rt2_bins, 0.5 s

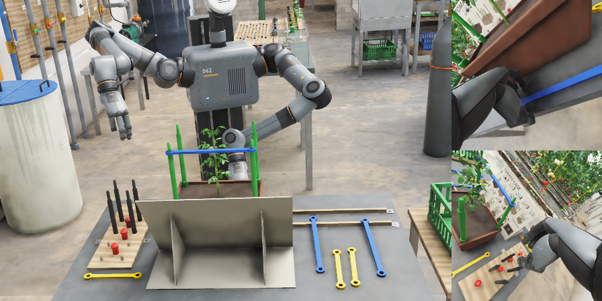R 496 -410 345, -2 1 -100, 99 17 -2, 29, tips 17 24 123, 26 70 125, 6 70 124, -13 40 67. L 451 -53 8, 0 1 -100, -100 10 0, 14, tips 17 -25 108, 26 -67 109, 6 -43 74, -13 -40 66. Base. Camera 2014 -355 910, -90 16 -40, 21 97 -8

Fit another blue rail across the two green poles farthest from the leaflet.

0 128 128 128 128 128 128 176 128 128 128 128 128 128 128 128 128 128 128 128 129 128 118 128 128 126 216 128 128 128 128 128 128 128 128 128 128 128 128 128 128 128
